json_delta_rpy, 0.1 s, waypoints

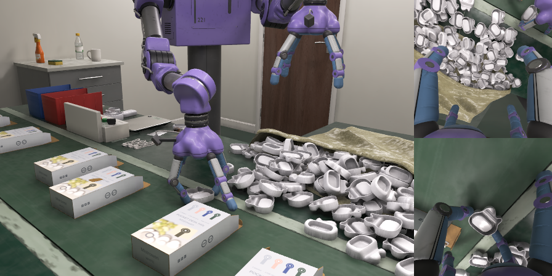R 731 -342 20, 9 1 -100, -16 99 0, 67, tips 0 -43 179, 139 0 163, 0 44 179, -135 0 166. L 738 -23 306, 0 0 -100, 0 -100 0, 195, tips 0 110 179, 110 0 179, 0 -110 179, -110 0 179. Camera 1544 -697 447, -87 40 -30, 42 91 0

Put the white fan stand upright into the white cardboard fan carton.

{"right": {"position": {"x": 0.4, "y": -0.3, "z": 0.5}, "rotation": {"roll": 0.5, "pitch": -0.2, "yaw": -0.2}, "grip": 0.27, "thumb": {"thumb_x": 0.0, "thumb_y": 2.7, "thumb_z": -0.7}, "index": {"index_x": -6.0, "index_y": 0.0, "index_z": 4.2}, "middle": {"middle_x": 0.1, "middle_y": -4.5, "middle_z": -1.5}, "ring": {"ring_x": -3.5, "ring_y": 0.0, "ring_z": -3.2}}, "left": {"position": {"x": 0.0, "y": 0.1, "z": -0.1}, "index": {"index_x": 0.1, "index_y": 0.0, "index_z": 0.0}, "middle": {"middle_x": 0.0, "middle_y": -0.1, "middle_z": -0.1}, "ring": {"ring_x": -0.1, "ring_y": 0.0, "ring_z": 0.0}}}
